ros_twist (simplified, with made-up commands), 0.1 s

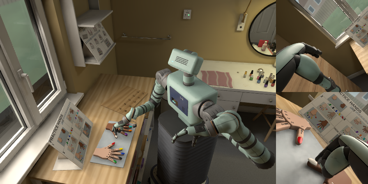R 465 -212 821, 31 2 -95, 93 -22 30, 0, tips 18 38 67, 15 38 104, 5 37 63. L 356 363 1249, 38 -18 -91, -82 38 -42, 81, tips 13 10 103, 18 -89 104, 3 -90 105. Base. Camera 783 801 1930, -37 -73 -58, -88 47 -3

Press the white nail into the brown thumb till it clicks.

right_twist: {linear: {x: -0.005, y: 0.000, z: 0.036}, angular: {x: 0.00, y: 0.00, z: 0.00}}
right_gripper: {position: 0.000}
right_thumb: {thumb_x: 0.000, thumb_y: 0.000, thumb_z: 0.000}
right_index: {index_x: -0.003, index_y: 0.014, index_z: 0.007}
right_middle: {middle_x: 0.000, middle_y: 0.000, middle_z: 0.000}
left_twist: {linear: {x: -0.005, y: -0.001, z: 0.003}, angular: {x: 0.00, y: 0.00, z: 0.00}}
left_gripper: {position: 0.081}
left_thumb: {thumb_x: 0.000, thumb_y: 0.000, thumb_z: 0.000}
left_index: {index_x: 0.000, index_y: 0.000, index_z: 0.000}
left_middle: {middle_x: 0.000, middle_y: 0.000, middle_z: 0.000}
cmd_vel: {linear: {x: 0.000, y: 0.000}, angular: {z: 0.00}}
